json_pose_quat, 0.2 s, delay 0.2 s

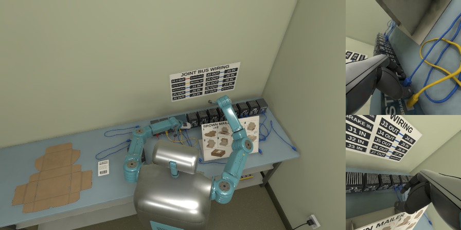R 645 -196 338, 1 3 -100, 94 -35 -1, 14, tips 14 27 124, 16 68 125, 6 44 74. L 630 74 49, 30 15 -94, -45 90 0, 17, tips 15 -25 124, 15 -70 126, 7 -44 74. Base. Camera -364 -145 1492, 60 19 -78, 24 -97 -5
{"right": {"position": [0.645, -0.196, 0.338], "rotation": [0.011, -0.821, -0.570, -0.011], "gripper": 0.014, "thumb": [0.014, 0.027, 0.124], "index": [0.016, 0.068, 0.125], "middle": [0.006, 0.044, 0.074]}, "left": {"position": [0.630, 0.074, 0.049], "rotation": [0.166, -0.225, 0.959, 0.039], "gripper": 0.017, "thumb": [0.015, -0.025, 0.124], "index": [0.015, -0.070, 0.126], "middle": [0.007, -0.044, 0.074]}, "base": [0.000, 0.000, 0.000]}

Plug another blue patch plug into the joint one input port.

{"right": {"thumb": [0.014, 0.026, 0.124], "middle": [0.006, 0.043, 0.074]}, "left": {"position": [0.630, 0.074, 0.047], "gripper": 0.013, "thumb": [0.015, -0.029, 0.124], "index": [0.014, -0.066, 0.126]}}
